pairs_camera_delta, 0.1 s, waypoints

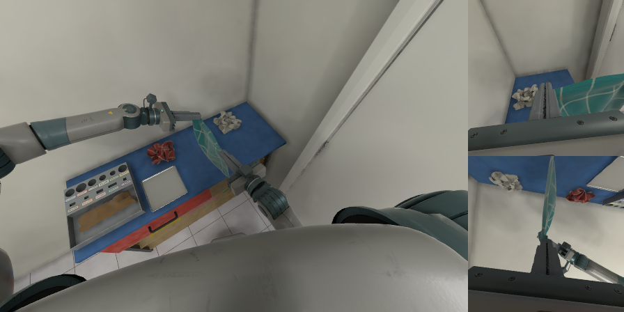R -40 -7 634, -59 -55 59, -80 50 -32, 2. L -163 -178 737, 79 -15 59, 49 74 -47, 2. Base. Head -12 58. Camera 1608, 0 -53 -85

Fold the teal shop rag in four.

R: position x=+2 y=+3 z=-3 rotation rx=+0.8 ry=-0.3 rz=+0.1 grip=-2 | L: position x=-4 y=-4 z=+2 rotation rx=+0.9 ry=-1.3 rz=-0.9 grip=-2 | base forward=+0 left=+0 turn_left=+0.0 | head pan=-0.1 tilt=-0.2
